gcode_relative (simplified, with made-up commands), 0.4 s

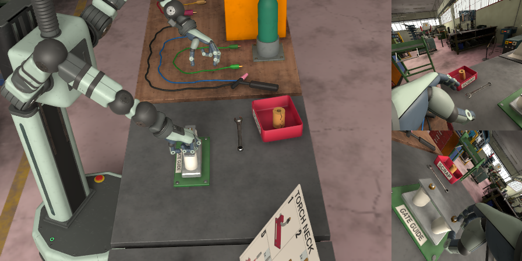R 600 -169 92, 0 1 -100, 85 53 1, 15, tips 14 21 90, 14 60 92, 5 37 62, -9 34 55. L 525 154 188, 22 -60 -77, -93 -36 1, 60, tips 13 -3 104, 20 -75 106, 5 -76 106, -9 -34 55. Base. Camera 1237 -1260 1247, -36 67 -65, 91 41 -8

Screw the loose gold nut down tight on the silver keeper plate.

T1 G91 G1 X5.6 Y-2.2 Z0.5 A0.0 B0.0 C0.0 S13.3
T1 M100 (index) -0.4 -1.0 0.2
T2 G91 G1 X-0.4 Y-0.3 Z0.2 A0.0 B0.0 C0.0 S59.9
